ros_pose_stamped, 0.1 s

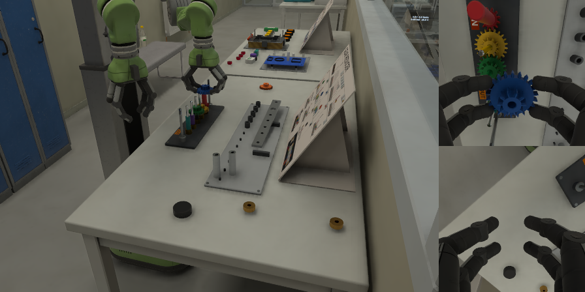R 277 -518 170, 0 0 -100, 59 80 0, 30, tips 18 -23 146, 18 23 147, -18 23 147, -18 -23 146. L 372 -230 126, 0 0 -100, 100 -1 0, 41, tips 19 29 130, 18 -28 130, -18 -28 130, -18 28 130. Base. Camera 749 -1266 544, -27 83 -49, 96 29 -3
right_pose: {position: {x: 0.2769, y: -0.5179, z: 0.1700}, orientation: {x: -0.312, y: -0.950, z: -0.001, w: 0.001}}
right_gripper: {position: 0.0298}
right_thumb: {thumb_x: 0.0185, thumb_y: -0.0229, thumb_z: 0.1463}
right_index: {index_x: 0.0184, index_y: 0.0229, index_z: 0.1468}
right_middle: {middle_x: -0.0184, middle_y: 0.0227, middle_z: 0.1465}
right_ring: {ring_x: -0.0184, ring_y: -0.0227, ring_z: 0.1465}
left_pose: {position: {x: 0.3722, y: -0.2296, z: 0.1262}, orientation: {x: -0.711, y: -0.704, z: 0.000, w: 0.000}}
left_gripper: {position: 0.0409}
left_thumb: {thumb_x: 0.0187, thumb_y: 0.0286, thumb_z: 0.1302}
left_index: {index_x: 0.0184, index_y: -0.0283, index_z: 0.1299}
left_middle: {middle_x: -0.0184, middle_y: -0.0284, middle_z: 0.1299}
left_ring: {ring_x: -0.0184, ring_y: 0.0284, ring_z: 0.1300}
base: {forward: 0.0000, left: 0.0000, turn_left: 0.000}

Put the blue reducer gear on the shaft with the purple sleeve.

right_pose: {position: {x: 0.2766, y: -0.5183, z: 0.1698}, orientation: {x: -0.312, y: -0.950, z: -0.001, w: 0.000}}
right_gripper: {position: 0.0299}
right_thumb: {thumb_x: 0.0185, thumb_y: -0.0230, thumb_z: 0.1462}
right_index: {index_x: 0.0184, index_y: 0.0230, index_z: 0.1467}
right_middle: {middle_x: -0.0184, middle_y: 0.0225, middle_z: 0.1466}
right_ring: {ring_x: -0.0184, ring_y: -0.0228, ring_z: 0.1464}
left_pose: {position: {x: 0.3487, y: -0.2535, z: 0.1276}, orientation: {x: -0.711, y: -0.703, z: 0.002, w: 0.001}}
left_gripper: {position: 0.0261}
left_thumb: {thumb_x: 0.0185, thumb_y: 0.0230, thumb_z: 0.1282}
left_index: {index_x: 0.0184, index_y: -0.0187, index_z: 0.1264}
left_middle: {middle_x: -0.0184, middle_y: -0.0196, middle_z: 0.1266}
left_ring: {ring_x: -0.0184, ring_y: 0.0187, ring_z: 0.1265}
base: {forward: 0.0001, left: -0.0001, turn_left: 0.000}
